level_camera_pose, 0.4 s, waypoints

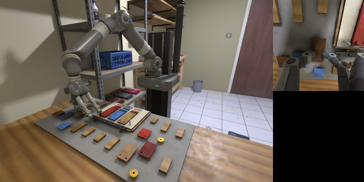R -330 353 660, 0 100 0, 85 0 -52, 21, tips 0 -23 176, 30 123 159, 0 22 178, -30 123 159. Base. Camera 408, -1 35 94, 100 3 0
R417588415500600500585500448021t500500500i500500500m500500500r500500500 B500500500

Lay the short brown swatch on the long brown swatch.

R430579411500600501585500448006t500502499i500499501m500497499r500499501
